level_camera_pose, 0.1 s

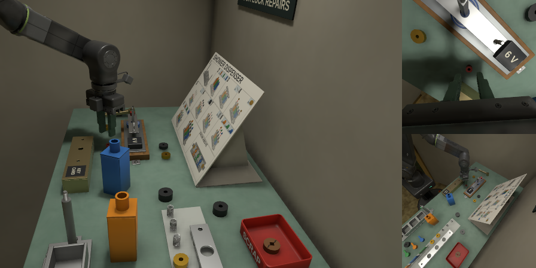R -253 436 849, 0 100 0, 85 0 -53, 29. Camera 498, 3 45 89, 100 -8 0
R437609462500600500585500447029

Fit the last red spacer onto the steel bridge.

R437610462500600500585500447029
